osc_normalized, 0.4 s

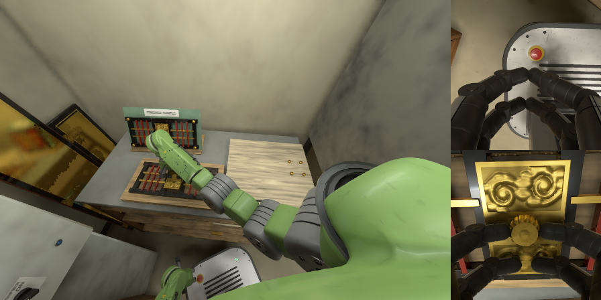R 564 56 822, 1 0 -100, 48 88 0, 25, tips 19 -21 131, 18 20 131, -18 13 128, -18 -12 129. L 159 157 492, 0 0 -100, 0 -100 0, 0, tips 18 9 146, 18 -4 146, -18 -6 146, -18 7 146. Base. Head -22 50. Camera 103 -28 1498, 59 -24 -77, -38 -92 0

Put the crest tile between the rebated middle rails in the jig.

[0.000, 0.000, -0.033, -0.002, 0.040, 0.000, 0.84, 0.000, 0.000, 0.000, 0.000, -0.007, -0.001, 0.000, -0.006, -0.002, 0.000, 0.000, 0.000, 0.000, 0.000, 0.000, 0.000, 0.000, 0.000, 1.00, 0.000, 0.000, 0.000, 0.000, 0.000, 0.000, 0.000, 0.000, 0.000, 0.000, 0.000, 0.000, 0.000, 0.000, 0.000, 0.000, 0.000]
